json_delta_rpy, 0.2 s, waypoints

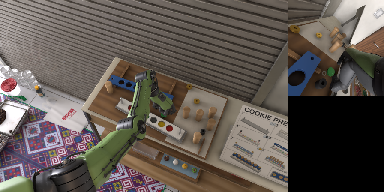R 391 -588 45, -8 12 -99, -78 -63 -2, 24, tips 16 19 106, 16 74 108, 6 43 74, -10 40 66. Base. Camera -171 -308 1210, 50 -17 -85, -38 -92 -4

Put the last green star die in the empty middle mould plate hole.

{"arm": {"position": {"x": -3.1, "y": 1.8, "z": -9.8}, "rotation": {"roll": -0.3, "pitch": 0.2, "yaw": 8.5}, "thumb": {"thumb_x": 0.0, "thumb_y": -0.1, "thumb_z": 0.0}, "index": {"index_x": 0.0, "index_y": 0.1, "index_z": 0.0}, "middle": {"middle_x": 0.0, "middle_y": 0.1, "middle_z": 0.4}, "ring": {"ring_x": 0.0, "ring_y": 0.0, "ring_z": 0.1}}}
